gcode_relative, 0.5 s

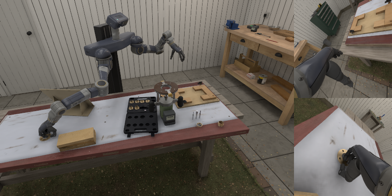R 160 -820 -5, -1 -1 -100, -76 -65 1, 3, tips 17 34 105, 18 60 107, 7 44 67, -9 40 59, -21 40 54. L 438 343 164, 0 0 -100, -100 0 0, 96, tips 15 12 123, 21 -106 124, 4 -106 125, -13 -107 122, -28 -104 102. Base. Camera 1156 -1069 774, -51 66 -55, 81 58 -6

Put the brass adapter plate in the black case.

T1 G91 G1 X24.8 Y37.4 Z56.1 A0.2 B-0.3 C3.2 S0.0
T1 M100 (index) 0.4 -1.2 0.0
T1 M100 (middle) 0.0 0.5 -1.8
T1 M100 (ring) -0.9 1.1 -2.4
T1 M100 (little) -0.1 0.7 -1.4
T2 G91 G1 X0.1 Y-1.0 Z0.3
